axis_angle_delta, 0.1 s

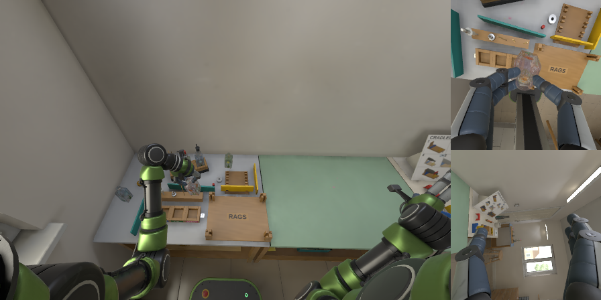R 392 -624 508, 61 -79 4, -2 3 100, 126, tips 0 -75 146, 12 74 147, -12 74 147. L 505 171 316, 13 -5 -99, 9 -99 7, 18, tips 0 18 145, 12 -17 146, -12 -17 146. Base. Camera 112 2 969, 66 2 -75, 3 -100 0

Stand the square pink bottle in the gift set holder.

right position: 0.0 0.0 0.0; index: 0.0 0.0 0.0; middle: 0.0 0.0 0.0
left position: -3.0 1.5 -6.2; rotation: 0.49 0.85 0.19 7.8; gripper: 0.3; thumb: 0.0 -0.9 -0.4; index: 0.0 0.9 -0.3; middle: 0.0 0.8 -0.3
base: 0.0 0.0 0.0
